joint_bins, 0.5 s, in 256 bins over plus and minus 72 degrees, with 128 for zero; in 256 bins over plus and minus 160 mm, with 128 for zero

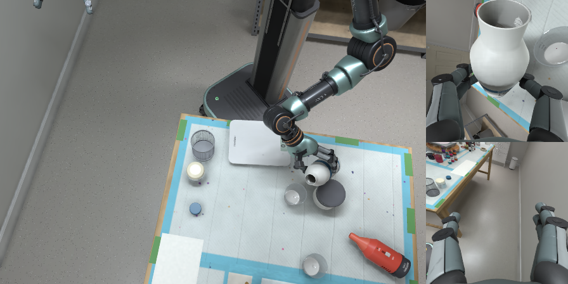R joints 19 29 85 80 -66 16, 635 -263 1141, 57 68 -46, 82 -52 24, 126, tips 0 -75 146, 12 74 147, -12 74 147. L joints -17 33 97 -12 -102 139, 262 575 952, -29 71 -64, 59 -40 -70, 60, tips 0 40 145, 12 -36 146, -12 -37 147. Torso joints 903. Camera 720 637 1979, -22 -30 -93, -81 58 0

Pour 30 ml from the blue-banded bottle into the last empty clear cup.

128 128 128 128 128 128 255 128 128 128 128 128 128 128 128 128 132 124 121 124 127 120 91 128 128 128 128 128 128 128 128 128 128
